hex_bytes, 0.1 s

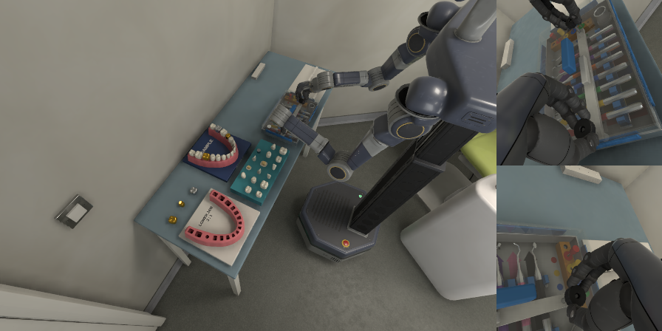R 274 953 1007, 0 100 0, -38 -1 93, 17, tips 11 31 123, 24 61 125, 6 64 125, -10 43 56, -22 41 51. L 168 953 811, 0 100 0, -25 0 -97, 16, tips 22 -32 123, 24 -63 125, 5 -62 124, -10 -43 56, -22 -42 51. Base. Camera 1025, 0 84 54, 100 0 0

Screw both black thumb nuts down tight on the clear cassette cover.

7FB7F87F48007FF6ADD517E97C880E7FE81A80D7FD82680D80080080080080080080B8038008007FF770DA481C84280E8007D880E8017D980D800800800800800800800800800
